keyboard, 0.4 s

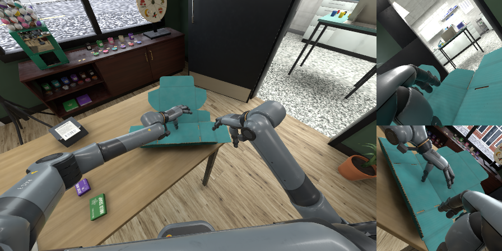R 160 488 351, 2 100 -2, -58 3 81, 96, tips 17 -13 122, 29 106 123, 6 107 124, -18 107 121. L -30 597 541, 34 88 34, -63 48 -62, 96, tips 17 13 122, 29 -106 123, 6 -107 125, -18 -107 121. Base. Head -6 50. Camera 642, 0 77 64, 100 0 0

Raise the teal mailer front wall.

R> a1 f2 w30 k2 e2 l1 L> a6 r3 q4 x4
